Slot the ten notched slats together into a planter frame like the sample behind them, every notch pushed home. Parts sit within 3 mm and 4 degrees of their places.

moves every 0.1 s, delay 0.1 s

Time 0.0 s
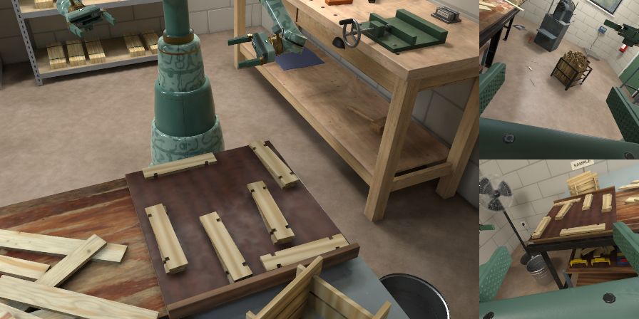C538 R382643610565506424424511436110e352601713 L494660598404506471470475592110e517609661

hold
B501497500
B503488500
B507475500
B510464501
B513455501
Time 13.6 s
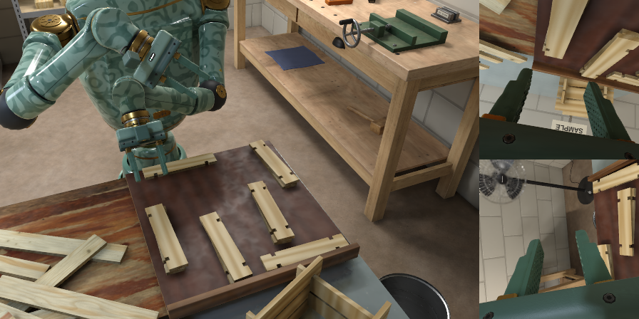C538 R481618458584553486446576465036e383631458 L446680457528571435592501540057e484671539

R503522499e478522494 L502523499e487519491
R503522500e478522494 L502523500e488519491
R502521499e478521494 L502522500e488518490
R502518499e479519494 L502519500e487517490
R502514499e479516495 L501515500e486514491
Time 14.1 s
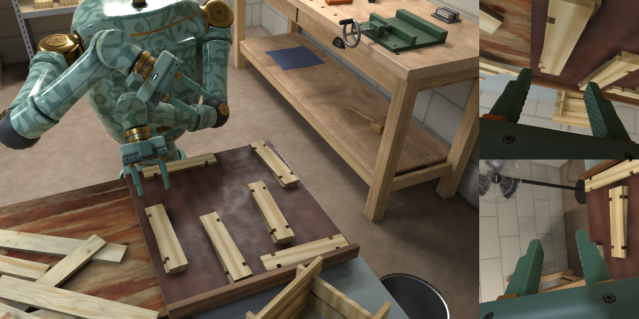C538 R481628458584553486446576465036e383641454 L446690457528571435592501540057e486684536

R502511500e478511497 L501512500e487508492
R502507500500500500500e477507499 L501508500500500500500e487502494
R502504500
hold
L502503501500500500500
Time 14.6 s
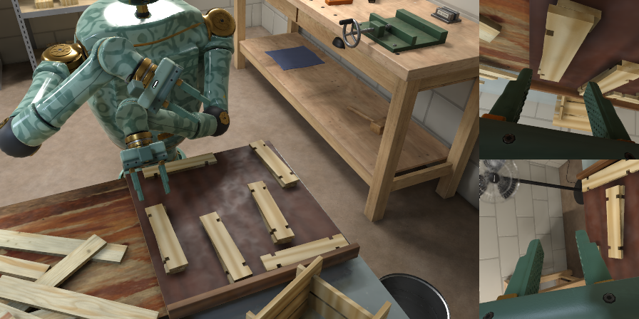C538 R481631458584553485446576465036e383643453 L446692457528571435592501540057e485688535

hold
hold
R503502499 L503505499
L504514494
L505523489
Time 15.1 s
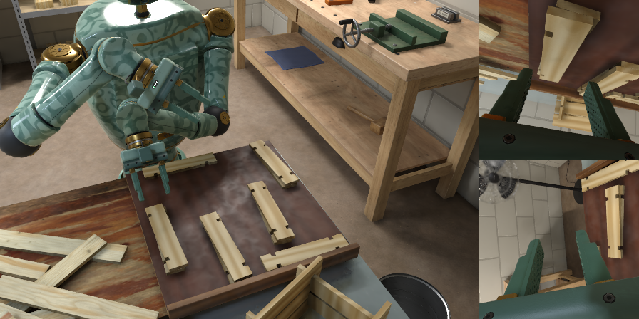C538 R481631458584553485446576465036e383643453 L446695457528570435592501540057e487688535

L505528487
L505528488501500501500
L505523491
L504516495
L503510498e491494495
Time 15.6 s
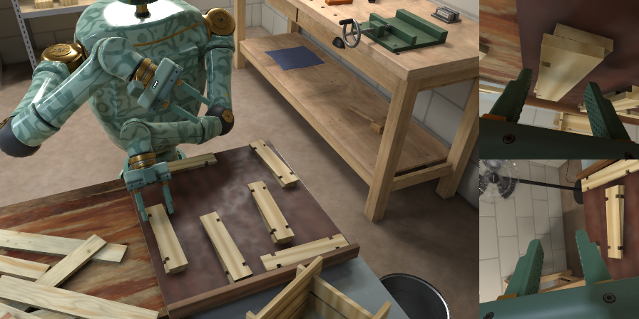C538 R481631458584553485446576465036e383643453 L448706451528571436591501541057e489687534

L501507499500501501460
L501505500500500501460
L502503500500500500460
L502503500500500500490
R502502498 L502501500500500501490
R502505496500503500500 L504492500500500501490
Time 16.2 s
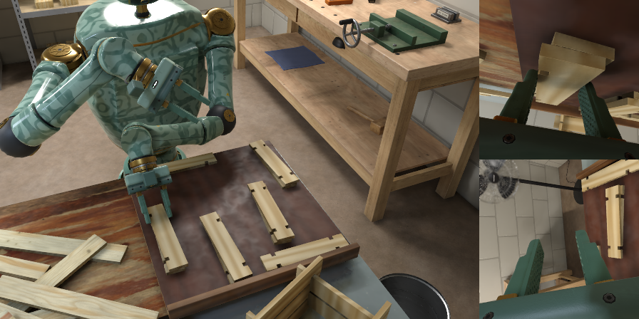C538 R481631458584553485446576465036e383643453 L448707451528571435592501540045e491686534

R500509491499506500500 L508480501500500502500
R496521481499510500500 L518470502497502508500
R493534469499513500500 L529467503495504515500e522500503
R492545461499514501500 L538468503494504520500e532502507
R491550458498513501500 L542470503494505522500e533502510
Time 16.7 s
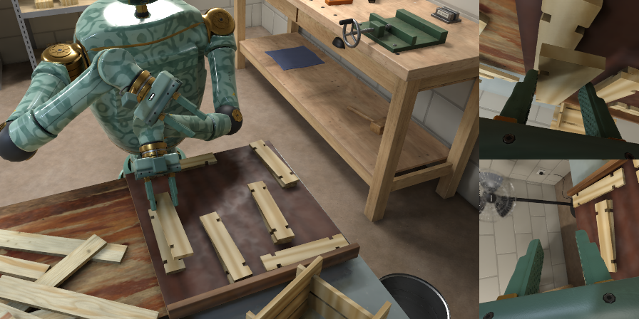C538 R478639450581552473442576472036e379648453 L454695452517571432592513537045e498687535

R492553458498513500500 L544472504493505523500e533503514
R494551460498513500500 L541474504492505523500
R498544469499511501500 L533480503492505523500
R502535479499508501500 L523486502493505520500
R507525489499505500500 L514492501495504515500
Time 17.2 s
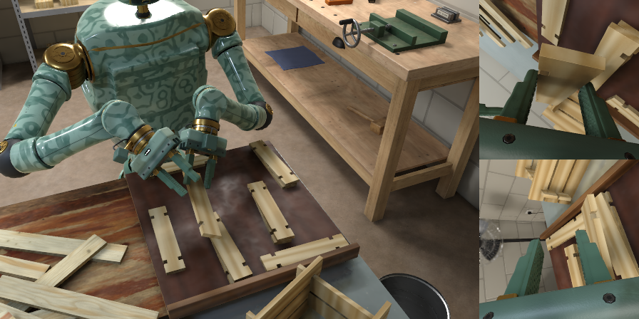C538 R475665430572552454435575484036e373664457 L475679454480560422579557523045e522691549

R509518496 L507497500497502510500
R507510499 L503500499498501506500
R504505499
hold
hold
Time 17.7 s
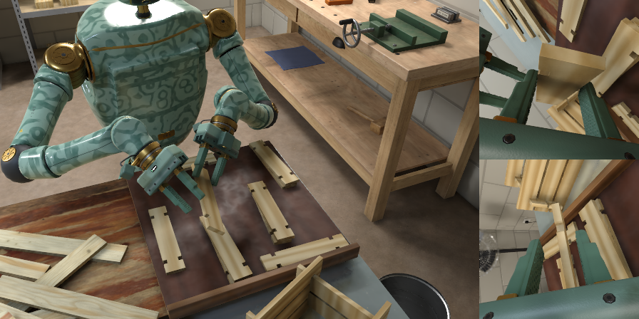C538 R477671428570551451435575485036e375667458 L478677455470553421572568518045e523693552

hold
hold
R503502499 L503503499
R504503499 L504504499
R504503499
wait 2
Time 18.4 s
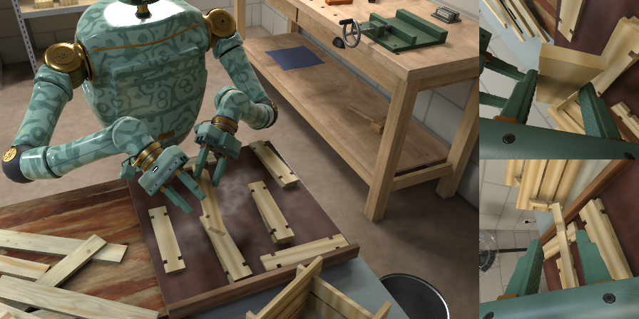C538 R478672428570551451435575485036e375667458 L478677455470553421572567518045e523693552

hold
R507508503
R513515507501499501496
R517518508
R516515505500500501493
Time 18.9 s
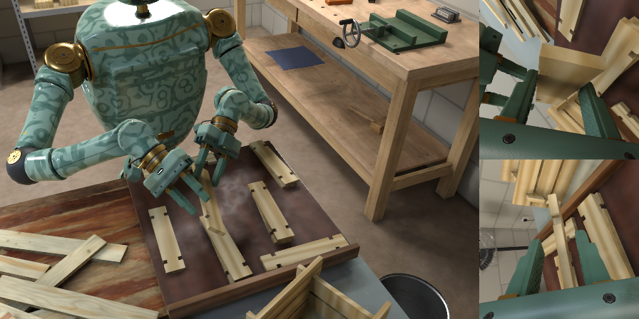C538 R481676430571552452435574485032e379669459 L478677455470553421572567518045e523693552

R511511503
R506507501500500500472
hold
hold
hold
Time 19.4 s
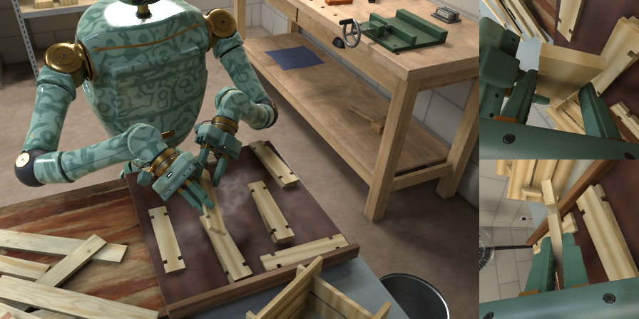C538 R484678431570552452435574485010e381671459 L478678455470553421572567518045e523693552

R503502499 L502502500500500500516
hold
hold
hold
hold
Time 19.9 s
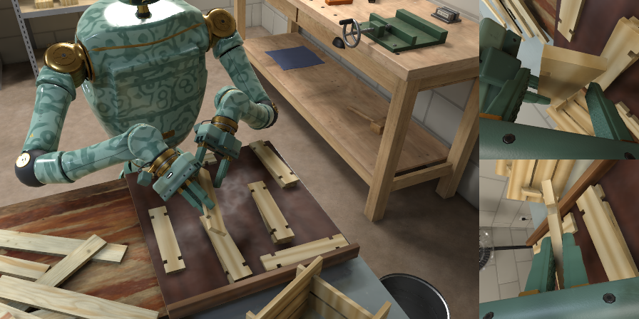C538 R484679431570552452434574485010e381671459 L478677455470553421572567518061e523693552

L503500503
L504497507
L507493512
R501501499 L509491516
R498498499499499502500 L511489518
R494495500498497505500 L512489518
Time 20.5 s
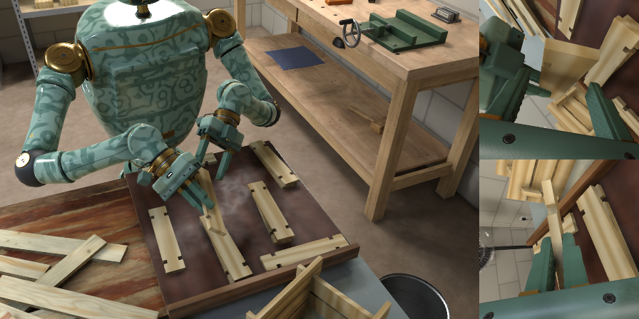C538 R484678431570553452434574485010e380671459 L481673461470553421572567518061e527692555

R495497506495493511500 L518488516
R499502513492490515500 L525487514500500500496
R506509522490488519500 L535489511501500499500
R512515531490488520500 L543492508
R518522539490487521500 L548498504501500499500e514489504
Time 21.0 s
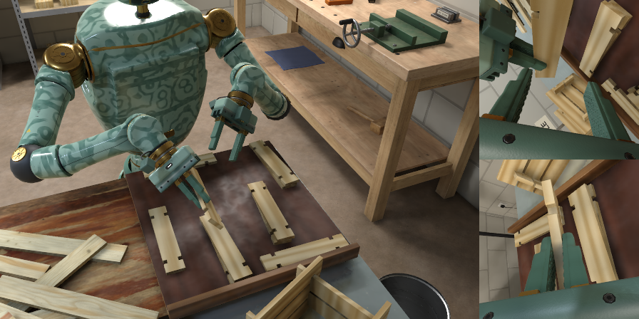C538 R482679438564563455423553465010e385665457 L493666469471554421573566518057e537687561

R520526543489487521500 L547504502501500498500e509493505
R521529542489487521500 L542511500501500498500
R520530539490488520500 L536516499501500498500
R517530533491489518500 L529520499501499498500
R514529526492490515500 L521520499501499498500
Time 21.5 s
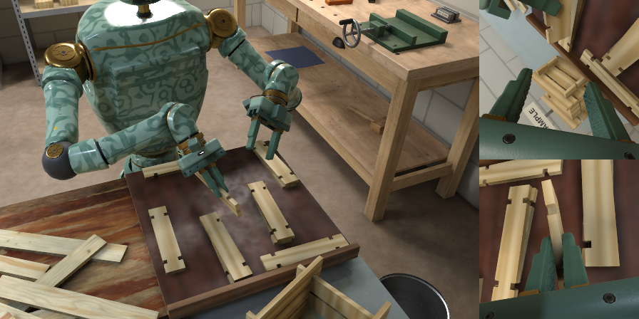C538 R491691458550574454421517441010e401665459 L513669470473555421575564519057e542687568

R509526517495494510500 L513517499
R505522509 L507513499500500499500
R503513503500499501500 L503508499500500499500
R502505500
hold
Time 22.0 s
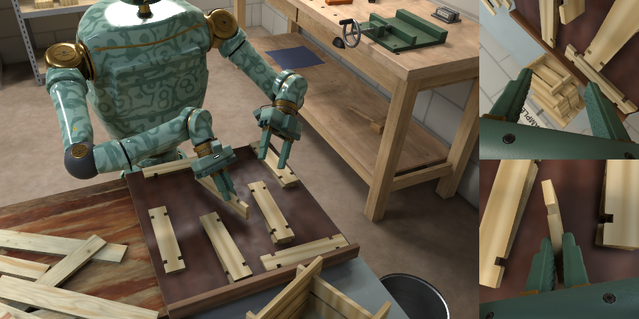C538 R495702466543577452426500433010e410668462 L519675469475557421576562520057e541689571

hold
R501504500
R500506500
R500508500
R501508500
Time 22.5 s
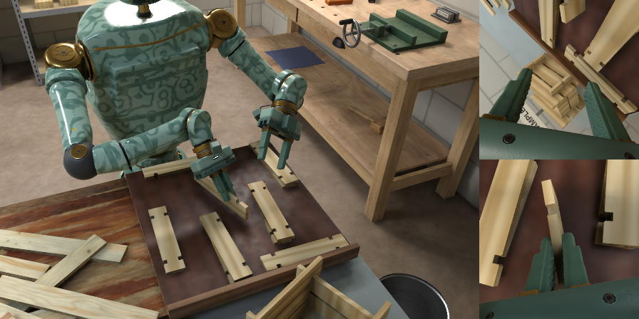C538 R494703467543577453426500433010e409669463 L519675469475557421576562520057e541689571

R501507499
R502506499
R502505499
R502505500
hold
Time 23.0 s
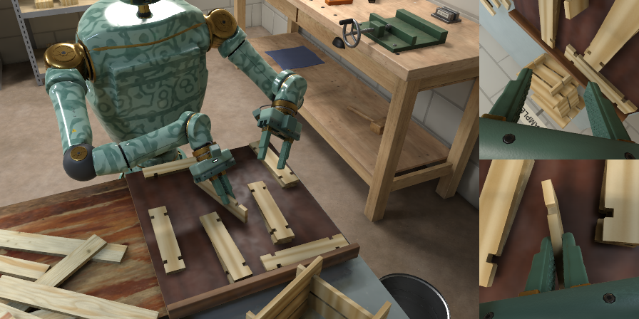C538 R494705467543577452426500433010e409670463 L519675469475557421576562520057e541689571

hold
R502505500501500500526
hold
hold
hold
R502495498 L501499500
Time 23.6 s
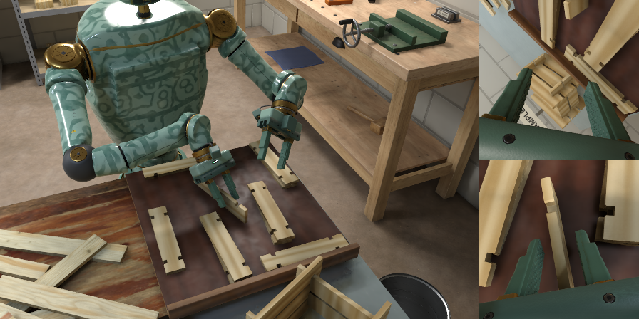C538 R494706467543577453426501433036e408670463 L519676469475557422576562520057e541689571

R500484495 L500496500501500498500
R498473488502500498500 L494494500502500495500
R496464479506501493500 L486493502503499491500
R493458471510502489500 L474496504503498488500e495491475
R490453467513503486500 L463499504503498487500
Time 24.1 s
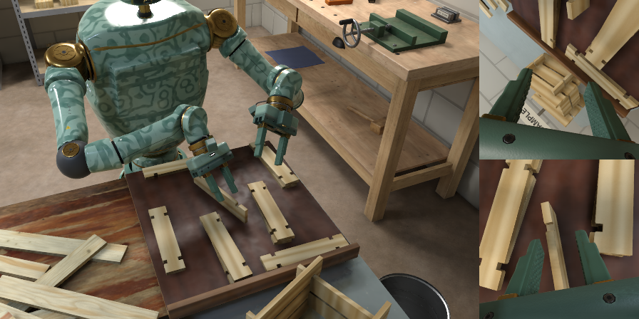C538 R493695462546577456426507433036e405665460 L515673470479560423580556522057e543686568

R490450468515503484500 L453504503504498487500
R492450472514503484500 L447509502504498487500
R494454478513503485500 L444513499504498488500
R496459484513502486500 L444517495504499489500
R498466489512502486500 L444520490504499490500
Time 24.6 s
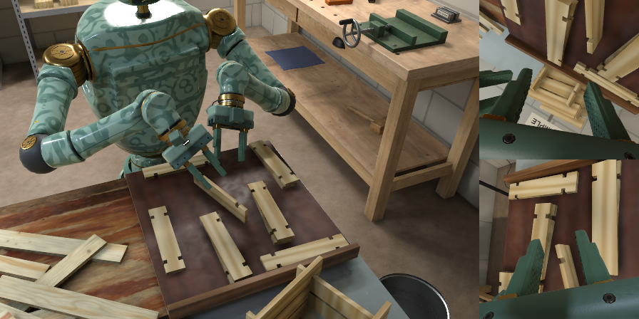C538 R486667447566570473430545445036e387655454 L486675471500568427591531529057e532683549

R500473493512502487500 L445522487503499490500
R501482495511502489500 L447525484503499489500
R502489497508502491500 L449528482504498488500
R502495498505502494500 L454529481504498488500
L461529482503499490500
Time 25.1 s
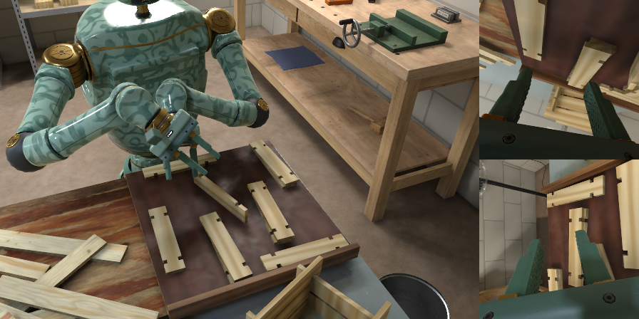C538 R485656444578560482439566457036e383655454 L460686464515571431594512533057e512682535

R503502500501500499500 L473528486502500494500
L486525491
L495519495501500500500
hold
hold
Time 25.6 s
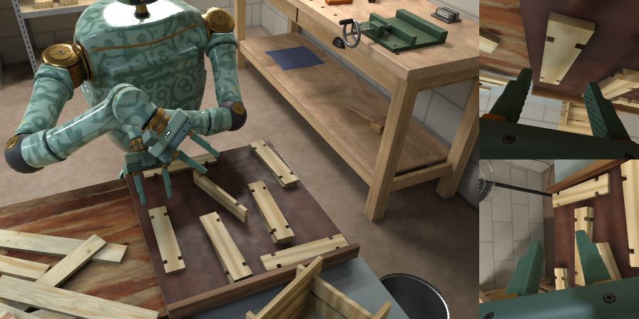C538 R486655444579558482440569459036e383656454 L446698458524571433594501534057e498680530

hold
L501503500
hold
hold
L501502500
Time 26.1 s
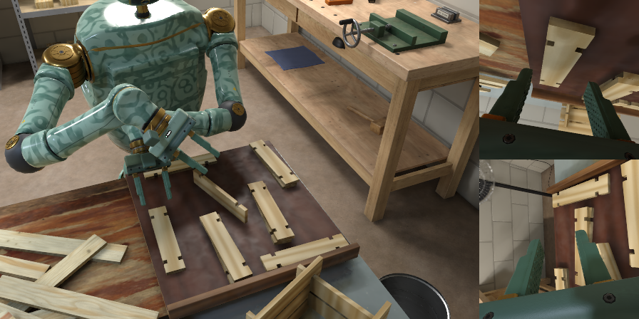C538 R485655444579558482440569459036e383656454 L446698458523571433594501534057e498680530

R502501499
hold
L502502500
R502502499
L502503499
L504509494
L506516489500501500500e490491494
L508521487e491491494
L507522487
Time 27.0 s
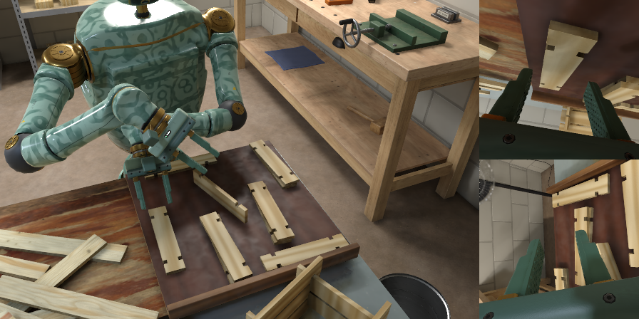C538 R485655444579558482440569459036e383656454 L447701456523571433594501534057e499679530

L505519490
L503515495
L502510498
L502507499500500501460
L502504499500500500460
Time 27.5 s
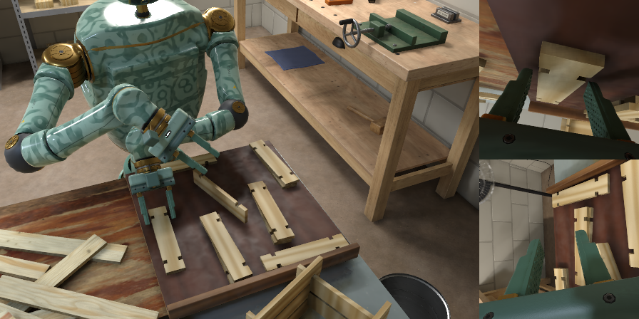C538 R485655444579558482440569459036e383656454 L448710452523571433594501533057e500679530

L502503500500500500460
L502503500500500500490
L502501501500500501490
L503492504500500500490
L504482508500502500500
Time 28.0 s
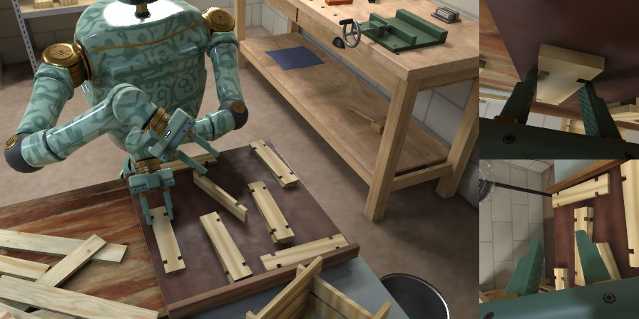C538 R485655444579558482440569459036e383656454 L448710452523571433594501533045e500679530

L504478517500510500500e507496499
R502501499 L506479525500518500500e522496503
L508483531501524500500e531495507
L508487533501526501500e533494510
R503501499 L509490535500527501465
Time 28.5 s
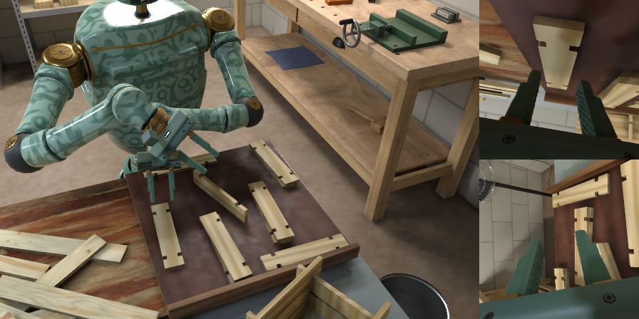C538 R485655444579558482440569459036e383656454 L450698464504571429600501506035e519678536

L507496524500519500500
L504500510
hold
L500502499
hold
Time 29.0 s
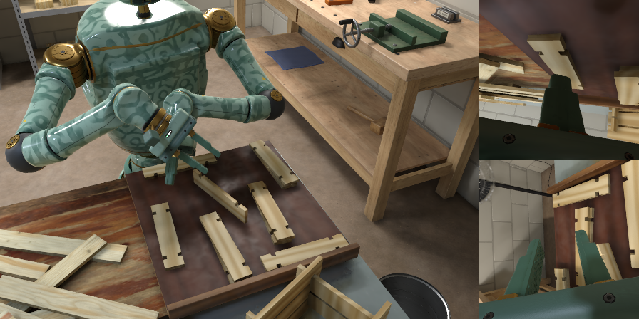C538 R486655444579558482440569459036e382656454 L452696472488570430599501485000e527677541

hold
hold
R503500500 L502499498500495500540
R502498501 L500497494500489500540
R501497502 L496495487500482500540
